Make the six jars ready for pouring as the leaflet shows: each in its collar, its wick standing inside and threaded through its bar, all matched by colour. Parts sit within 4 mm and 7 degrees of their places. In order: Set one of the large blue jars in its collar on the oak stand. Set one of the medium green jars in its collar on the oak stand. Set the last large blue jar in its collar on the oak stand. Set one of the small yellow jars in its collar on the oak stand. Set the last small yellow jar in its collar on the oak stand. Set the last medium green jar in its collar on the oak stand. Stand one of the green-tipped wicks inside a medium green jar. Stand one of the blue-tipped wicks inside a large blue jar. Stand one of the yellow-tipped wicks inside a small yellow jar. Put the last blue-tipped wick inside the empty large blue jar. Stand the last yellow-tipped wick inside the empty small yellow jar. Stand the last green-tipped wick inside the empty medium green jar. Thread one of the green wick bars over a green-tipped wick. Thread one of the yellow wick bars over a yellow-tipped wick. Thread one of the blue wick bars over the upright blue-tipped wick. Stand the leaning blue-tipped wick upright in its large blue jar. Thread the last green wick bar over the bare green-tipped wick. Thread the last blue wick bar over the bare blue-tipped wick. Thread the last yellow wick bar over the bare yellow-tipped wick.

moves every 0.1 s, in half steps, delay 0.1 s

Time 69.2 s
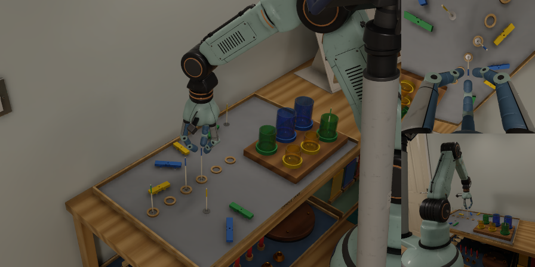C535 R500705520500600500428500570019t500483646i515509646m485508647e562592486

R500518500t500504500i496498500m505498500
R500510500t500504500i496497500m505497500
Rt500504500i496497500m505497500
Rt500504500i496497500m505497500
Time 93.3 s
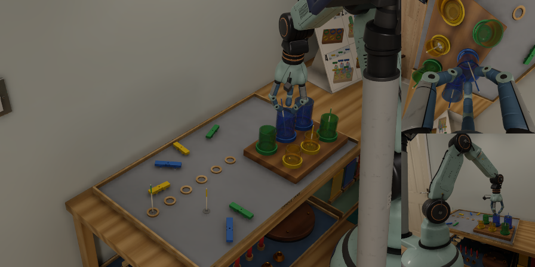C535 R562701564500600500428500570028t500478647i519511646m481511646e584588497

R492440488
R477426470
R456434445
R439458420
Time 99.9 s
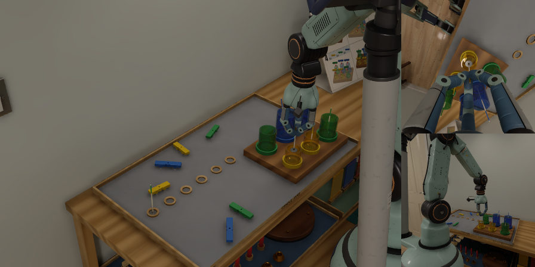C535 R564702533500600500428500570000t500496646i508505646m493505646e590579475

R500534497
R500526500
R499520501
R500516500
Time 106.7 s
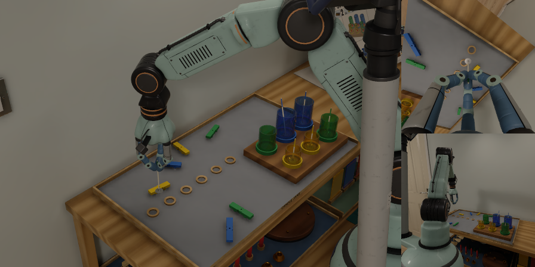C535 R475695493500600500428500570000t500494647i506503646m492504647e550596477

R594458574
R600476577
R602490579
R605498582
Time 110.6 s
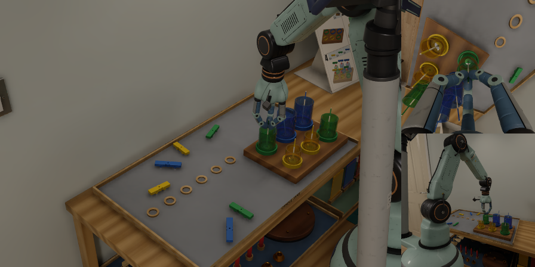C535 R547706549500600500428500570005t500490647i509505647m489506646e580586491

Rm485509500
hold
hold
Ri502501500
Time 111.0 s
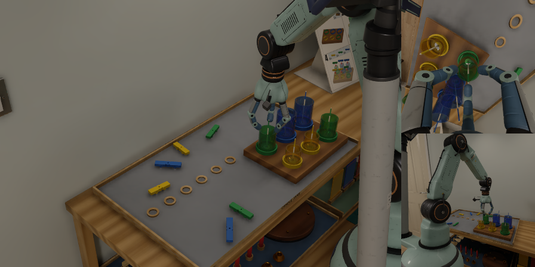C535 R547706549500600500428500570045t500469647i526515647m474515647e580586492

R500498500
hold
R500484500
R500462500
R484444512500498500500
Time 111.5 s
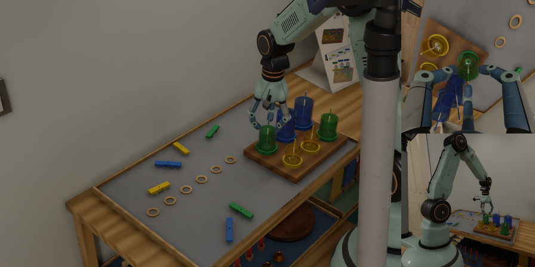C535 R547704549500600500428500570046t500469647i527516647m473516647e580586491

R457438530500496500500
R429452550500490500500
R408474565500486500500
R397498572500484500500
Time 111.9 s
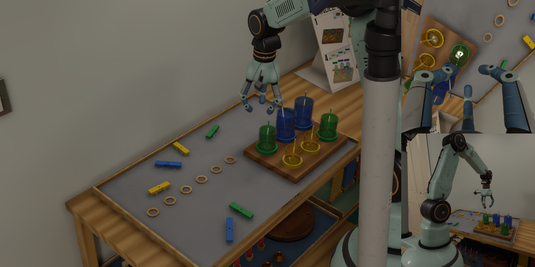C535 R538692555500600500426500567046t500469647i527516647m473516647e579586491

R399514571500484500500
R405538565501484501500
R418568558501484501500
R436592546501482501500
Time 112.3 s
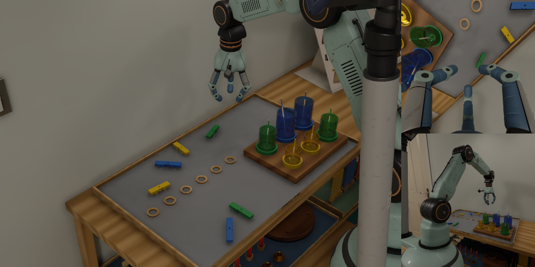C535 R517695569501600500418501558046t500469647i527516647m473516647e566599505

R458608531501482501500
R475604518501486501500
R488586508501490501500
R496558501501492501500
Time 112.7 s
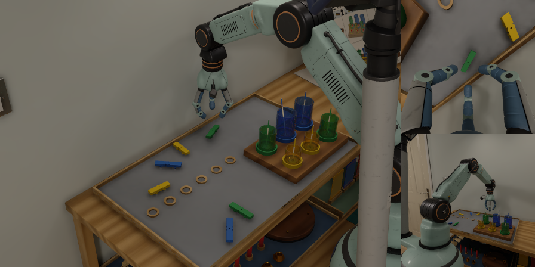C535 R507716577501600499412501547046t500469647i527516647m473516647e556615516

R500536500501494501500
R500518500
hold
hold
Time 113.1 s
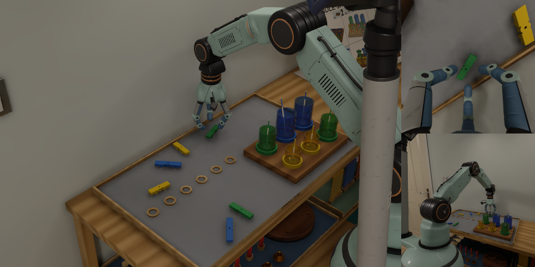C535 R506725577500600500410500544046t500469647i527516647m473516647e554619518

hold
hold
hold
R501510499t500505500i496497500m504498500
R501520499
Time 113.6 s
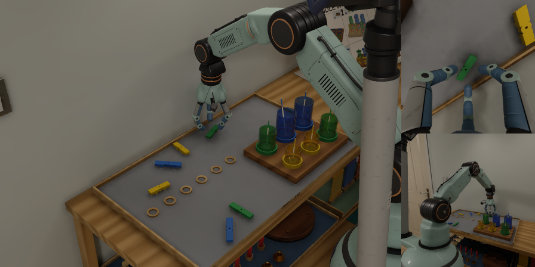C535 R506725577500600500410500544046t500469647i527516647m473516647e554619518

R500524500t500505500i495497500m504498500
R500520500t500505500i495497500m504497500
R500514500t500505500i495497500m504497500
R500512500t500505500i495497500m504497500
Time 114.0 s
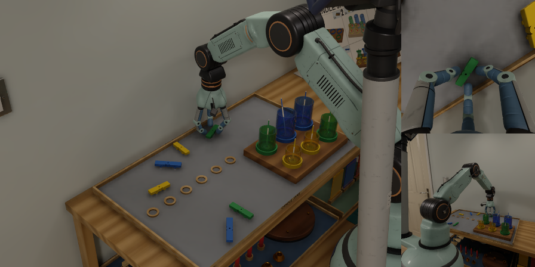C535 R506730577500600500410500544033t500476647i521512647m478513647e553621519

Rt500505500i495497500m504498500
Rt500505500i495497500m504498500
Rt500501500i495497500m504498500
Rt500499500i500500499m505497500
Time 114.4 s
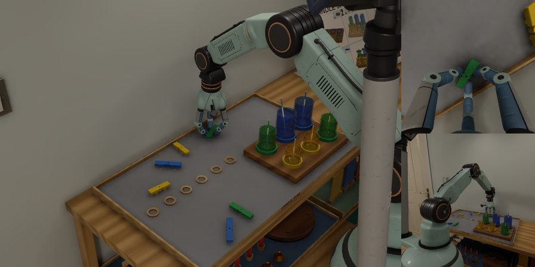C535 R506731577500600500410500544023t500481647i516510647m482511647e553622519

Ri501500499
Rm505497499
Rm505497499
Rt500504499i498498499m502498499
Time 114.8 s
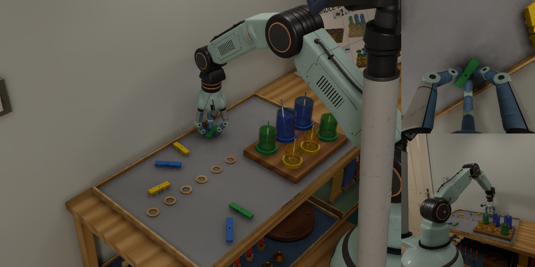C535 R506731577500600500410500544021t500479647i516510647m487508647e553622519

Rt500506497i495497498m502498498
Rt500506498
Ri497497499m501497499
Ri500497500
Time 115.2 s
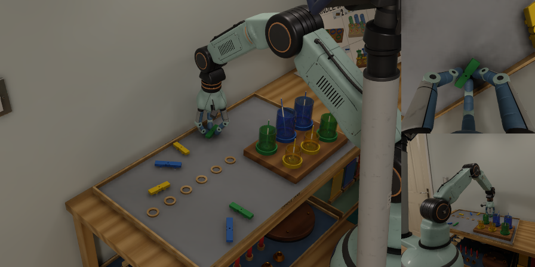C535 R506731577500600500410500544017t500480647i513509645m489508646e553622519

Rm501496499
hold
hold
R501478499
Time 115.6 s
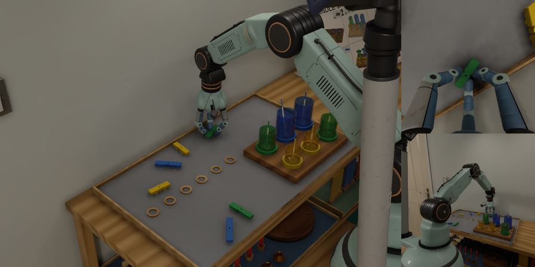C535 R506731577500600500410500544017t500480647i513509646m489508646e553622519

R501452499
R507424499500504500500
R516402499500508500500
R530390497500508500500
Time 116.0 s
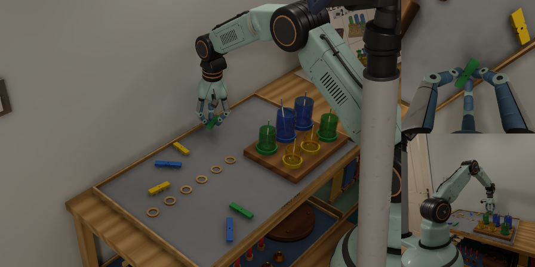C535 R507719577500600500411500546017t500480647i513509646m489508646e555617517

R545392493500508500500
R565402491499510499500
R584416490499512499500
R601440487499510499500m500496499
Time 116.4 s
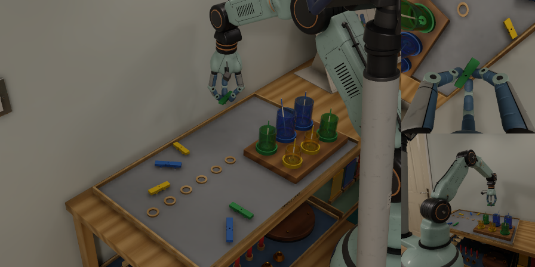C535 R519697575500600500414500551017t500480647i513509646m489508646e564603510

R611460486499510499500
R619478487499510499500
R621492485499510499500
R621500485499510499500
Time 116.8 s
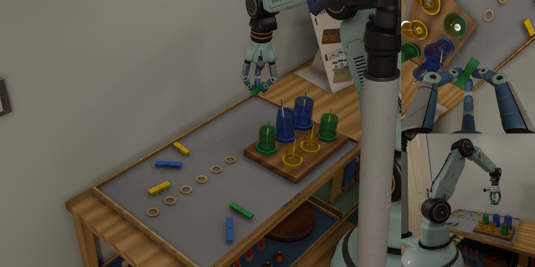C535 R543689572500600500418500558017t500480647i513509646m489507646e577592501

R622502484499510499500
R619504487499510499500
R621506485500510497500
R616512486500510497500
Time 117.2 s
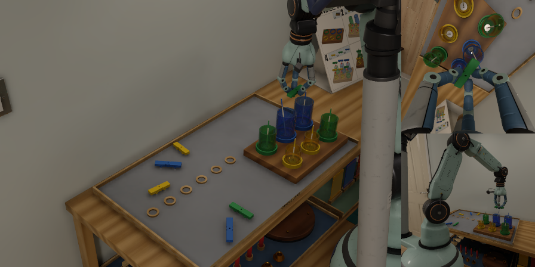C535 R569689569499600500423500564017t500480647i513509646m489507646e586586495

R609518488499510499500
R585526491499508499500
R557530493501506499500
R530526497
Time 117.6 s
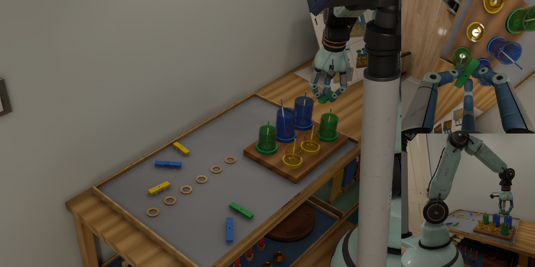C535 R590694566499600500427500569017t500480647i513509646m489507646e592584493

R511518498
hold
R500502500
hold
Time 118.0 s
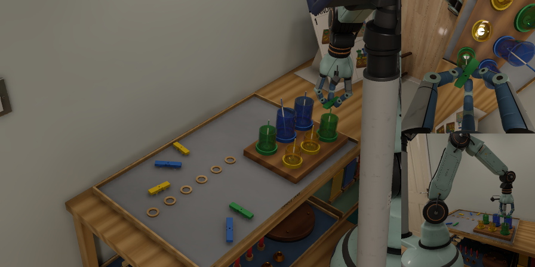C535 R593697566500600500428500569017t500480647i513509646m489507646e593584494

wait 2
R503510503499496499500
R503520506499492499500
R503524506500494500500
R501522501
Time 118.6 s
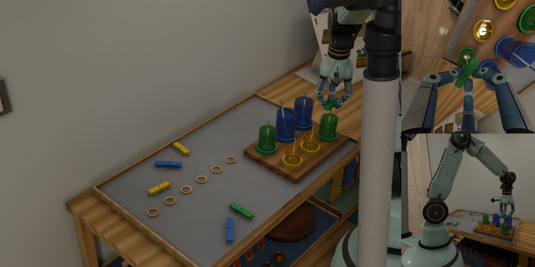C535 R593699566500600500426501567017t500480647i513509646m489507646e593585496

R500520500
R500520500
R500520500
R500520500
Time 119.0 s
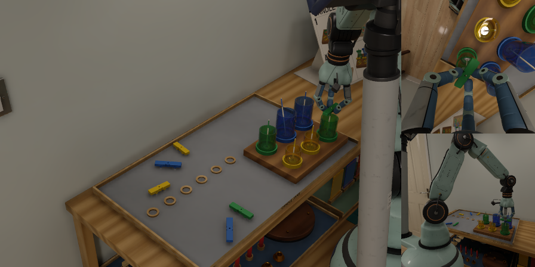C535 R593704567500600500425500567017t500480647i513509646m489507646e593586499

R500520500
R500518500
hold
hold
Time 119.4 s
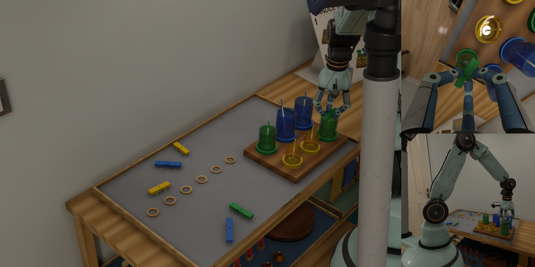C535 R593708567500600500425500567017t500480647i513509646m489507646e592588501

R500500500
hold
Rt500504499m500498500
Rt500501500i500499500m500499500
Rt500499500i501501500m499501500
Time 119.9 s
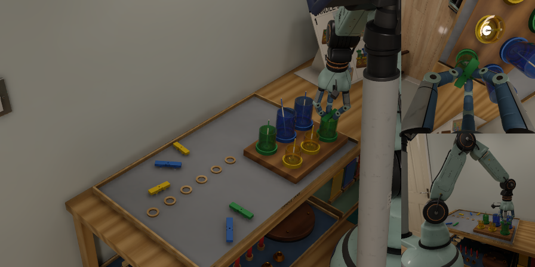C535 R593708567500600500425500567017t500480647i513508646m489508646e592588501

Rt500497500i503502500m497501500
Rt500495499i505503500m495502500
Rt500488499i512506500m486507500
Rt500492499
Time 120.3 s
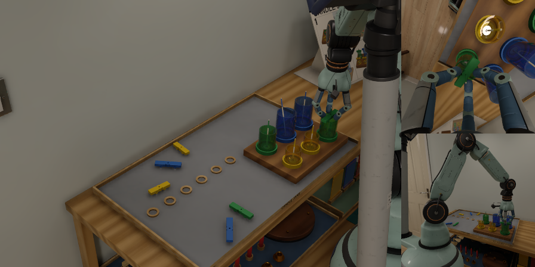C535 R593708567500600500425500567025t500475647i516511646m485509646e592588501

Rt500494500i509504501m490505501
hold
Rt500501500
Rt500501500
R500498500
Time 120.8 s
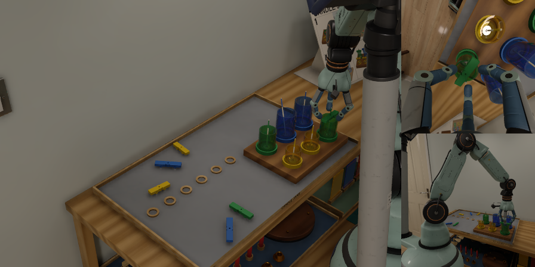C535 R593708567500600500425500567046t500469647i526515647m474515647e592588501

R500494500
R500472500
R499448499
R489420494
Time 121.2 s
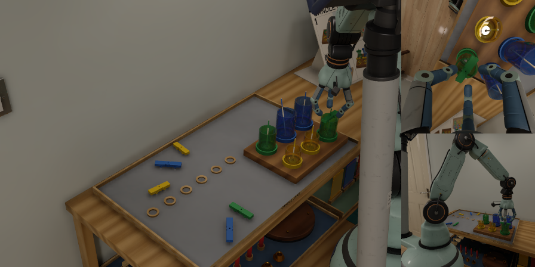C535 R593704567500600500425500567045t500469647i527515647m474515647e592587499

R471406486500502500500
R437424471
R406452459499504501500
R391478451499504501500
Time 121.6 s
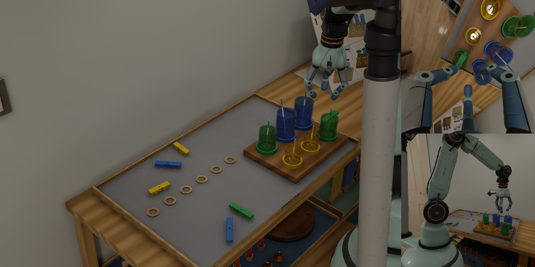C535 R583687562500600501426500568046t500469647i527515647m473515647e592582488

R387494450499504501500
R386502448499504501500
R386502448499504501500
R384502447499504501500
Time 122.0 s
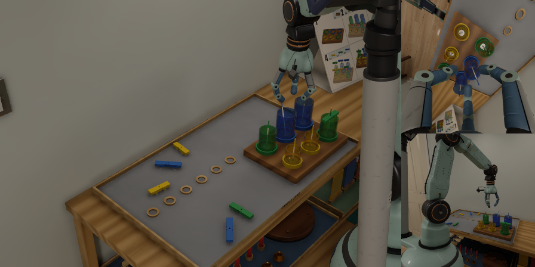C535 R559685551501600500429500570046t500469647i527515647m473515647e589581481

R381502447499504501500
R384502447500504503500
R383502446500506503500
R384502447
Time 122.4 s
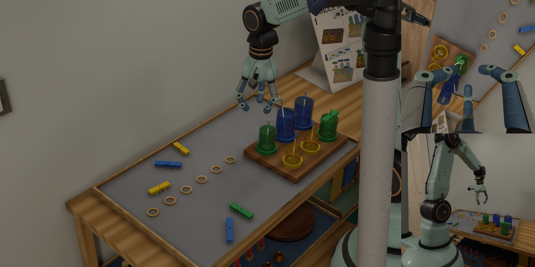C535 R534685540501600501431500572046t500469647i527515647m473515647e584581480

R383504448497504503500
R383504448497504503500
R384504447499504501500
R386504448500504503500
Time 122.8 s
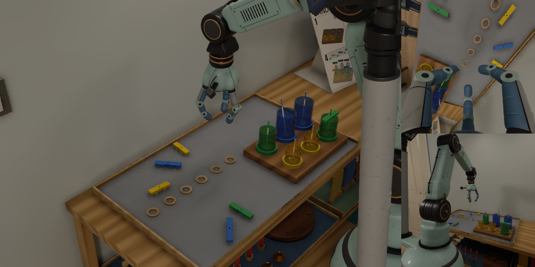C535 R509685528501600500433501575046t500469647i527515647m473515647e574585483

R386510448500506503500
R387530450
R395552453499504501500
R411578461499504501500
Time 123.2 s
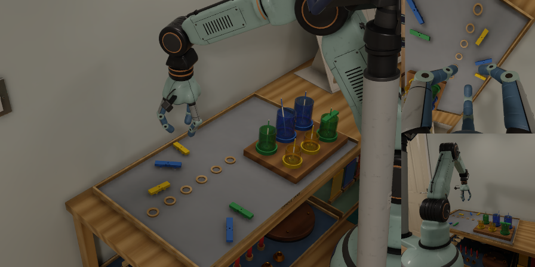C535 R485689518501600500436500577046t500469647i527515647m473515647e560592484

R430598470500504503500
R453614479500504503500
R469618485500504503500
R485598492500504503500
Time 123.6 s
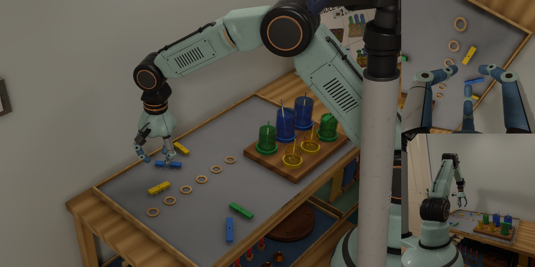C535 R472710511501600500439500579046t500469647i527515647m473515647e544604486

R493576498
R499548501
R500528500
R500512500
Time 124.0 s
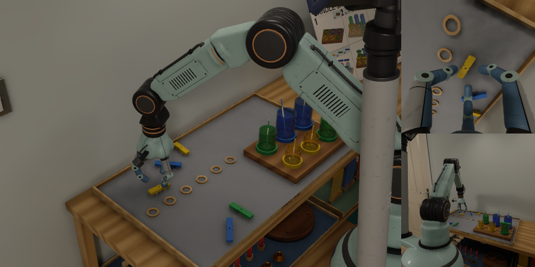C535 R470724511500600500440500580046t500469647i527515647m473515647e538611488

hold
hold
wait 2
R501510499500502500500t500505500i496497500m505497500
R500520497
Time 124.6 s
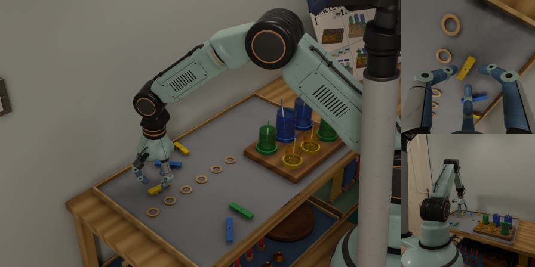C535 R470725511500600500440500580046t500469647i527515647m473515647e538612488

R500522497t500505500i495497500m505497500
R500518500t500505500i495498500m505497500
R500514500t500505500i495498500m505497500
R500512500t500505500i495497500m505497500
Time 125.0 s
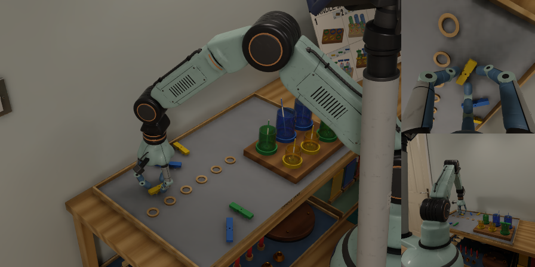C535 R470729511500600500440500580033t500475647i522512647m479512647e536614488

Rt500505500i495497500m505497500
Rt500505500i495497500m505497500
Rt500500499i495497500m503498500
Rt500499499i495496499m500500499
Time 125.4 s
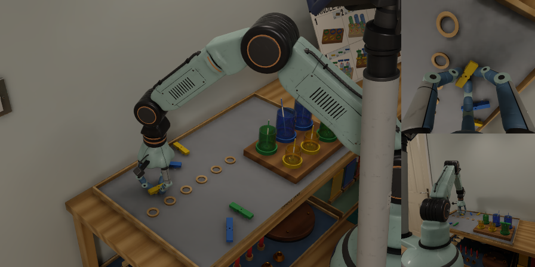C535 R470731511500600500440500580022t500480647i516510647m484509647e536614489

Ri494496499
Ri497497499
Rt500504499i497498498m506496498
Rt500505498
